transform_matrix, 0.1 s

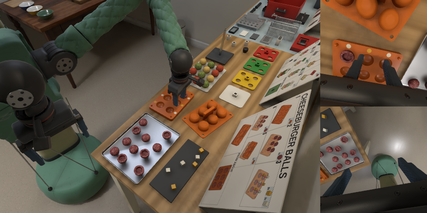R 638 78 1139, 0 0 -100, 0 -100 0, 110. L 581 554 923, 0 1 -100, 20 -98 -1, 46. Base. Camera 1010 108 1579, -52 41 -75, 65 76 -4
right matrix: 1.000 0.000 -0.003 0.638 0.000 -1.000 -0.003 0.078 -0.003 0.003 -1.000 1.139; gripper: 0.110
left matrix: 0.979 0.204 -0.001 0.581 0.204 -0.979 0.009 0.554 0.001 -0.009 -1.000 0.923; gripper: 0.046
base: 0.000 0.000 0.000

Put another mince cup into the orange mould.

right matrix: 1.000 0.000 -0.003 0.637 0.000 -1.000 -0.002 0.077 -0.003 0.002 -1.000 1.139
left matrix: 0.979 0.204 0.004 0.605 0.204 -0.979 -0.001 0.509 0.003 0.002 -1.000 0.923
